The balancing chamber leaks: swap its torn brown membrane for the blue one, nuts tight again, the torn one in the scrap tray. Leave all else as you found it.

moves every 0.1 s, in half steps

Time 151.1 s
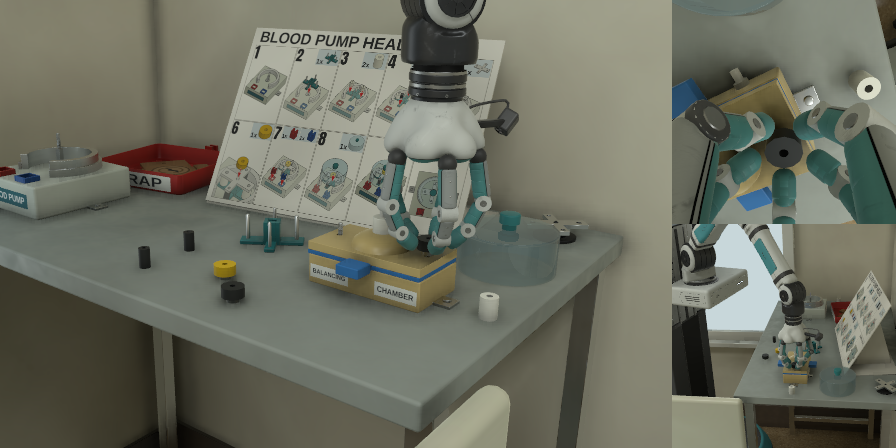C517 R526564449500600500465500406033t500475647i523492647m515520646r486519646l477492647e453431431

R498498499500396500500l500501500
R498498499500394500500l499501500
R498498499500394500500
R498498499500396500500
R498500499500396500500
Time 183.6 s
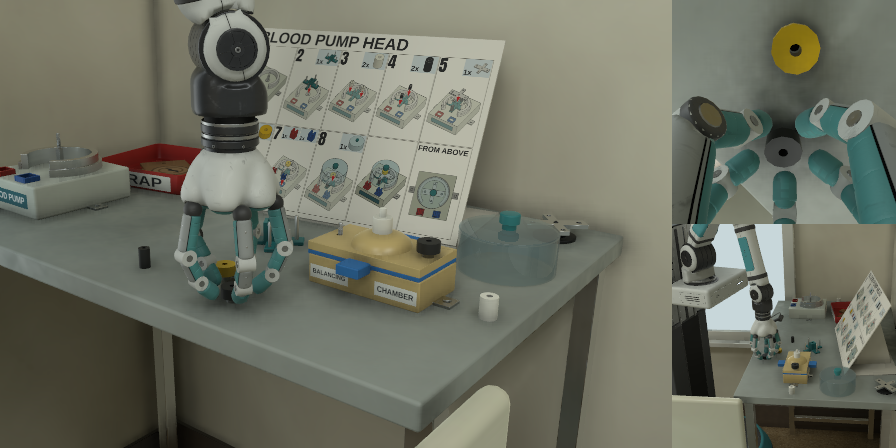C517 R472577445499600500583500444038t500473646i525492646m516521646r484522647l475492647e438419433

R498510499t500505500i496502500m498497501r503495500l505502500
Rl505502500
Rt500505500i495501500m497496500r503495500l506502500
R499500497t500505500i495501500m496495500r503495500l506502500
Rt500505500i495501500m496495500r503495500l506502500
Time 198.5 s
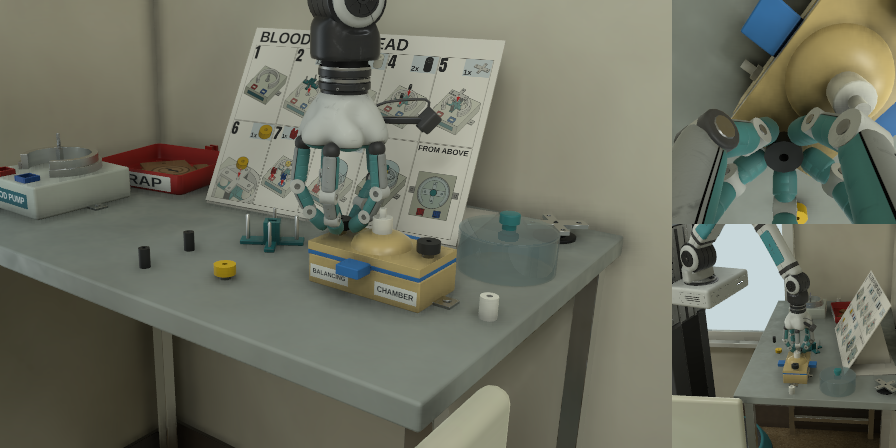C517 R502565466499600500420499440025t500480647i518493646m512516646r488518647l481494646e442424439

Ri508498500m503505500l493497500
Rt500496500i509498501m502503501r498502500l496499501
R501498496501498498500i509498502l500500501
R502494497501484498500t500501500i510498502r500499500
R502490497500466500500i510498503
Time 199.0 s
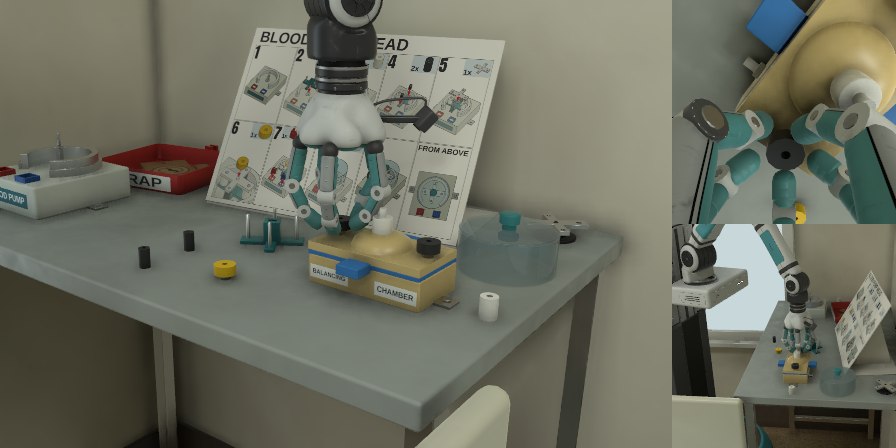C517 R501565467500600500421500438035t500474647i521493645m515521647r485521646l475492647e442424439

R501494496500436500500i510498503
R501498496500408500500
R499498497500398500500i500500501
R498498499500396500500i494501500
R498498499500396500500i493501499
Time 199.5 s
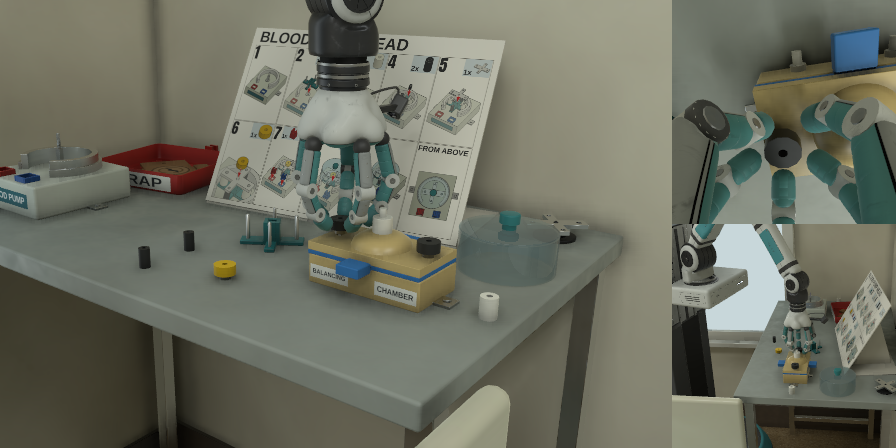C517 R502564466501600500483500401034t500475647i530491648m515521647r485520646l476492647e441423438

R499498497500396500500
R499498497500396500500
R501500498500394500500m503501501
R499500497499394502500
R498498499500396500500
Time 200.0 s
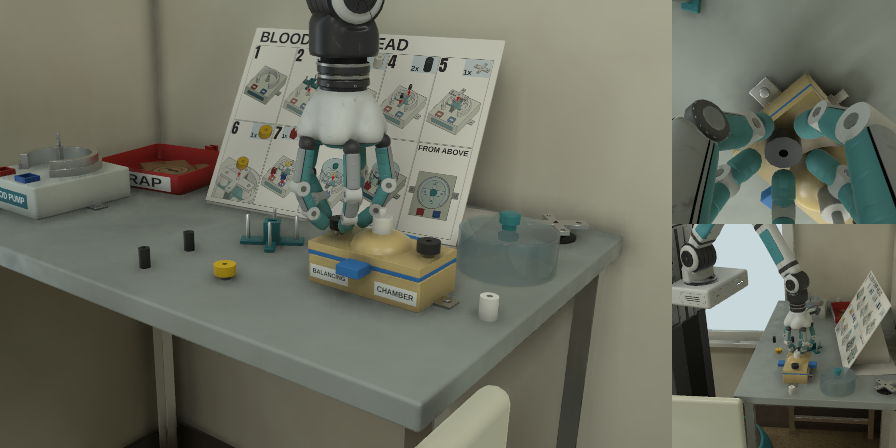C517 R502564466500600500574500433034t500475647i524492647m514520647r485520646l476492647e441423439

R498498499500396500500
R499498497500396500500
R499498497500396500500
R501498498500396500500r501503501
R501500498500394500500
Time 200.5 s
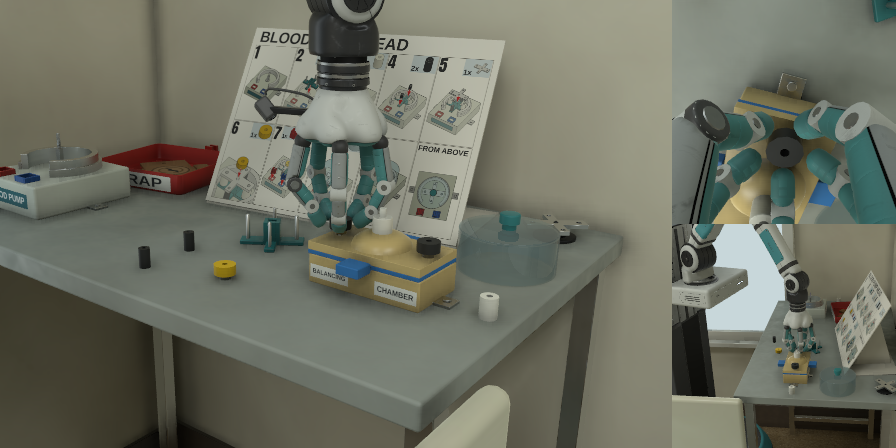C517 R501564466500600500594500534034t500475647i524492647m515520647r485519646l476492647e441423438

R498500499500394500500
R498498499500396500500
R498498499500396500500
R499498497500396500500
R501498498500396500500l498501500
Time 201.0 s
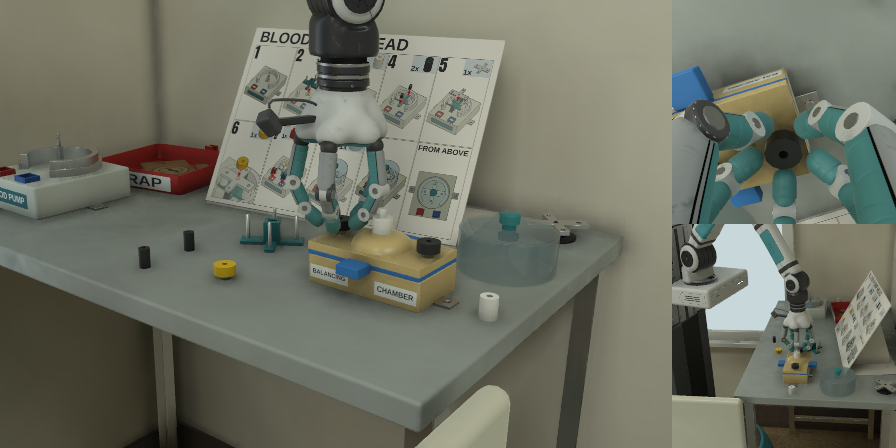C517 R501564466499600500532500595034t500475647i524492647m515520647r486520647l479491646e441423439

R501498498500396500500
R498498499500394500500
R498498499501394498500
R498498499501396498500
R499498497500396500500
